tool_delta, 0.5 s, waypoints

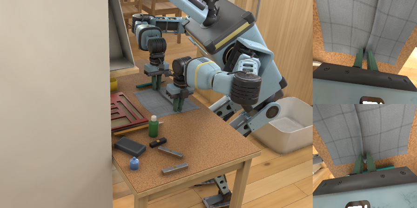R 35 782 1522, 3 100 -6, -88 0 -47, 12. L 127 782 1332, -4 100 7, 89 0 46, 13. Base. Camera 796, 2 50 87, 100 -4 0

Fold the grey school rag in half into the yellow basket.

R500499501501501500494 L500501501499500500493 B500500500
